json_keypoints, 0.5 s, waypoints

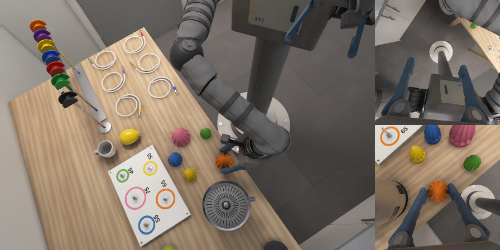R 565 20 929, 21 -45 -86, -91 -42 -1, 59. L 307 147 1301, 0 0 -100, 3 -100 0, 124. Camera 767 108 1782, -29 -29 -91, -44 88 -15
{"right": {"points": [539.8, 74.2, 1032.8, 601.4, 36.2, 929.2, 529.4, 3.1, 928.8]}, "left": {"points": [306.8, 147.2, 1420.9, 309.0, 75.1, 1301.0, 304.5, 219.0, 1300.7]}}

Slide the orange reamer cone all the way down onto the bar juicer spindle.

{"right": {"points": [539.9, 74.1, 1032.7, 596.4, 33.7, 929.1, 534.6, 5.3, 928.8]}}
